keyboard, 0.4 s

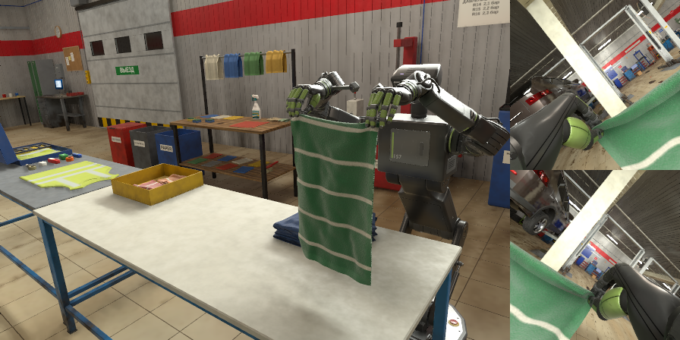R 124 182 1150, -47 74 -49, -51 -67 -54, 0, tips 16 43 122, 17 59 126, 4 55 125, -12 50 122, -28 52 109. L 291 187 964, -48 75 -46, 55 66 51, 1, tips 16 -38 124, 21 -53 126, 6 -54 126, -13 -46 122, -28 -49 110. Base. Camera 729, -2 29 96, 100 6 0

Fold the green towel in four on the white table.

R> r1 L> a1 r1 s1 x1
